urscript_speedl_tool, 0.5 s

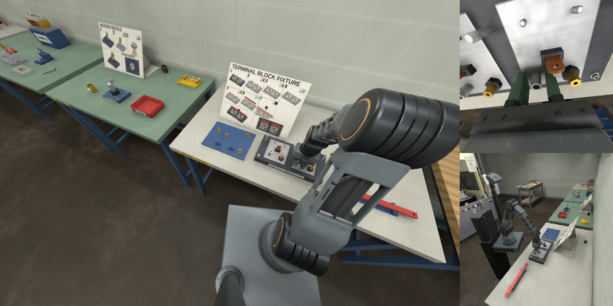R 319 613 355, 0 100 0, 90 0 -43, 31. Base. Camera 671, 0 83 56, 100 0 0

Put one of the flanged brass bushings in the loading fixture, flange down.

speedl(in_tool([0.023, -0.074, -0.084, 0.00, 0.00, 0.00]), a=5)
rq_move(172)
set_base([0.000, 0.000, 0.000])
